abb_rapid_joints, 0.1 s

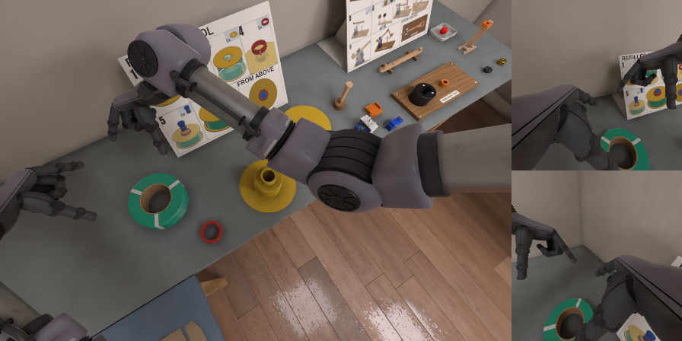R joints 36 -11 71 24 -74 1, 647 -52 227, -15 51 -85, 97 24 -3, 71, tips 15 -12 123, 26 104 124, 5 43 74, -11 40 66, -27 37 60. L joints 43 -4 60 36 -78 -10, 659 90 226, -24 -48 -85, -91 41 3, 72, tips 15 12 123, 26 -105 125, 5 -43 74, -11 -40 66, -27 -37 59. Torso joints 692. Base. Camera 294 13 646, 23 -33 -92, -83 -56 -1
T_ROB_R: MoveAbsJ [35.6,-10.6,71.2,23.8,-74.3,1.3], vmax, fine, tool0;
T_ROB_R: g_MoveTo 71.2;
T_ROB_R: Set_thumb [15.1,-12.3,123.0];
T_ROB_R: Set_index [25.8,104.5,124.4];
T_ROB_R: Set_middle [5.0,43.3,74.3];
T_ROB_R: Set_ring [-11.3,40.2,66.1];
T_ROB_R: Set_little [-27.0,37.3,60.2];
T_ROB_L: MoveAbsJ [43.1,-3.8,59.9,35.9,-77.6,-10.4], vmax, fine, tool0;
T_ROB_L: g_MoveTo 71.5;
T_ROB_L: Set_thumb [15.0,12.3,123.0];
T_ROB_L: Set_index [25.9,-105.2,124.5];
T_ROB_L: Set_middle [5.0,-43.3,74.2];
T_ROB_L: Set_ring [-11.3,-40.1,66.2];
T_ROB_L: Set_little [-27.0,-37.3,59.4];
Set_torso [691.9];
Set_base [0.0,0.0,0.0];

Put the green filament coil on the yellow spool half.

T_ROB_R: MoveAbsJ [35.7,-10.7,72.0,23.6,-75.0,1.7], vmax, fine, tool0;
T_ROB_R: g_MoveTo 71.4;
T_ROB_R: Set_thumb [15.0,-12.0,123.1];
T_ROB_R: Set_index [25.9,105.4,124.4];
T_ROB_R: Set_middle [5.0,43.3,74.6];
T_ROB_R: Set_ring [-11.2,40.3,65.9];
T_ROB_R: Set_little [-26.8,37.2,59.9];
T_ROB_L: MoveAbsJ [43.1,-3.8,60.8,35.8,-78.3,-9.9], vmax, fine, tool0;
T_ROB_L: g_MoveTo 71.9;
T_ROB_L: Set_thumb [15.0,11.9,123.1];
T_ROB_L: Set_index [25.9,-104.4,124.4];
T_ROB_L: Set_middle [5.0,-43.4,74.6];
T_ROB_L: Set_ring [-11.2,-40.1,66.1];
T_ROB_L: Set_little [-26.8,-37.2,60.0];
Set_torso [671.2];
Set_base [0.1,0.1,0.0];
